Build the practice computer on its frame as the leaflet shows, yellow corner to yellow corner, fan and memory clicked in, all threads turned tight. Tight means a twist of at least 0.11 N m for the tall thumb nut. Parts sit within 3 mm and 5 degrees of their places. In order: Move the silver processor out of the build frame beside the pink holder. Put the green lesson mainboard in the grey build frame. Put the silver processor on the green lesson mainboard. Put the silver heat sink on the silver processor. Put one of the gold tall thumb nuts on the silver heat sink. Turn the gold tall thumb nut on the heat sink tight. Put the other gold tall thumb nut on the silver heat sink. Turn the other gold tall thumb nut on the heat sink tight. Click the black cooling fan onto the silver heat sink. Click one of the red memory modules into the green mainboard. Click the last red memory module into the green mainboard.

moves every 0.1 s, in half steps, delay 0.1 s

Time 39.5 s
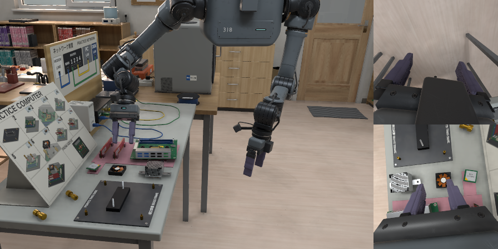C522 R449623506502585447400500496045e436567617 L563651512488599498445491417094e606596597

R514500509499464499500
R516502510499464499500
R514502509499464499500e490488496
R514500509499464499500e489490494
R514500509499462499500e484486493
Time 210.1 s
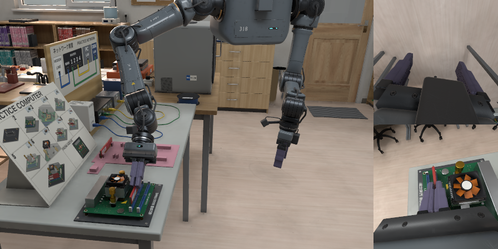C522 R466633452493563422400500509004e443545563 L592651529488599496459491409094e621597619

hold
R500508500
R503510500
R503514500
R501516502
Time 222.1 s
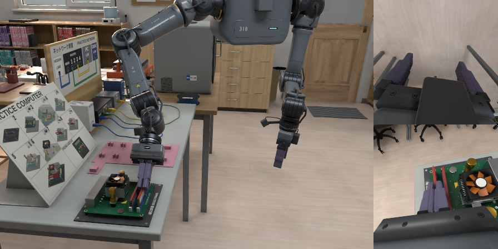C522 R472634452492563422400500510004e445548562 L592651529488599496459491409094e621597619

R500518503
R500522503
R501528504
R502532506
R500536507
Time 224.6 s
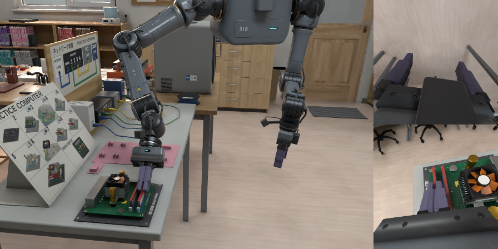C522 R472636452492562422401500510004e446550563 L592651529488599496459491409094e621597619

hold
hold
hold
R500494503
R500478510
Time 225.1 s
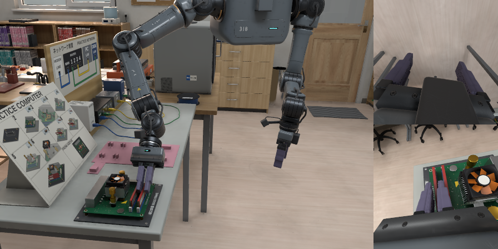C522 R472635452492562422401500510012e446549563 L592651529488599496459491409094e621597619

R501460519
R504444529
R511432542503500500500
R516424553
R518418556
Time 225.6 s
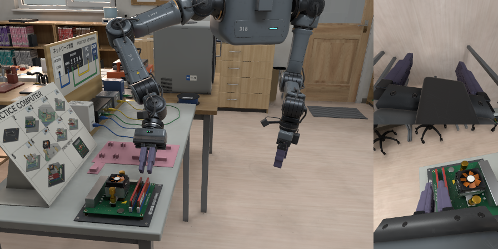C522 R474619461492562422401500510012e438534567 L592651529488599496459491409094e621597619

R518420559503500500500
R518422556504500499540
R517432550503500498540
R512444541502500499540
R508460529503500500540
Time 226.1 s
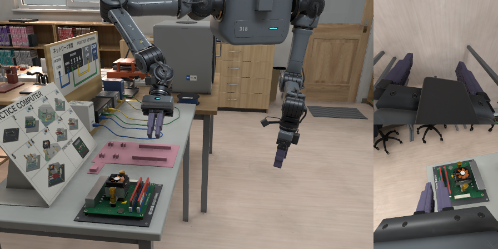C522 R479599476492564423401500510015e433511572 L592651529488599496459491409094e621597619

R505476516501500502540
R503488508500500500540
R501498502500500500540
R500500500500500500535
hold
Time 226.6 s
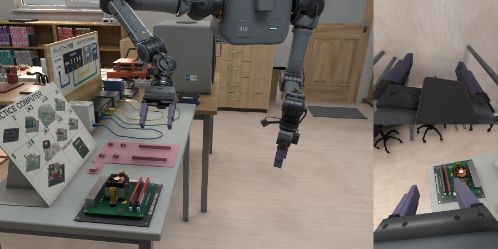C522 R480596478492564424401500510087e433507572 L592651529488599496459491409094e621597619

hold
hold
hold
hold
hold
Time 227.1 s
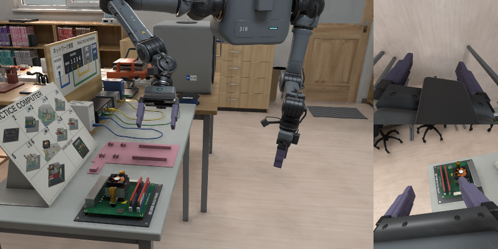C522 R479596478492564424401500510093e433507573 L592651529488599496459491409094e621597619

hold
hold
hold
hold
hold
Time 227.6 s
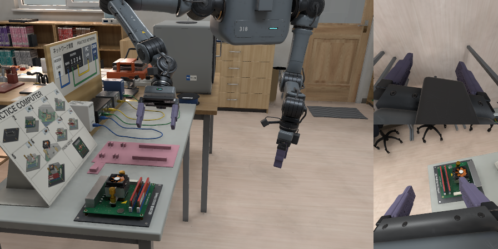C522 R479596478492564424401500510093e433507572 L592651529488599496459491409094e621597619

done
